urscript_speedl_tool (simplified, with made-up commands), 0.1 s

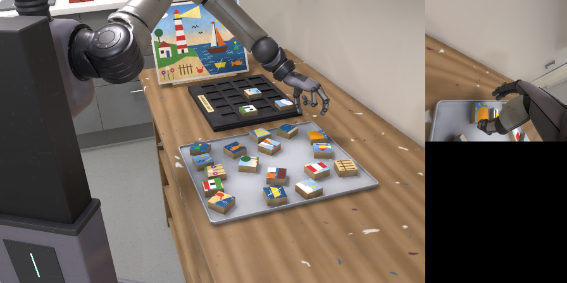R 236 525 1039, 17 98 -10, 85 -20 -49, 51, tips 13 7 104, 20 71 105, 6 71 106, -8 34 55. Base. Camera 610, -3 51 86, 100 5 0

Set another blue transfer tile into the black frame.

speedl(in_tool([-0.119, 0.238, 0.063, 0.23, -0.19, 1.37]), a=5)
rq_move(93)
set_thumb([0.000, 0.000, 0.000])
set_index([0.000, 0.000, 0.000])
set_middle([0.000, 0.000, 0.000])
set_ring([0.000, 0.000, 0.000])
set_base([0.000, 0.000, 0.00])
